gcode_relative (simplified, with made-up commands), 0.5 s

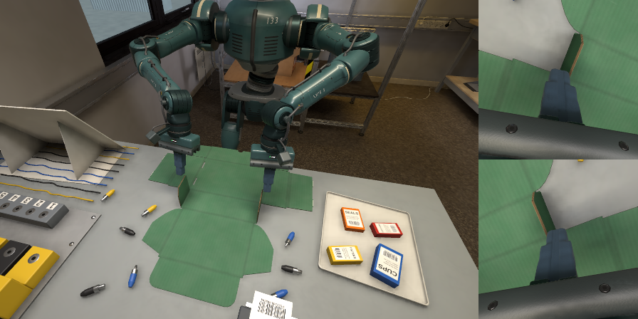R 614 -126 95, 28 -2 -96, -16 -99 -2, 0. L 617 142 95, 28 1 -96, 15 -99 4, 0. Base. Camera 1038 159 581, -72 -17 -68, -23 97 0

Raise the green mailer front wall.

T1 G91 G1 X-100.0 Y32.6 Z-13.4 A6.8 B12.6 C-30.5 S0.2
T2 G91 G1 X-27.8 Y-44.3 Z-10.3 A-12.2 B18.6 C30.9 S0.2
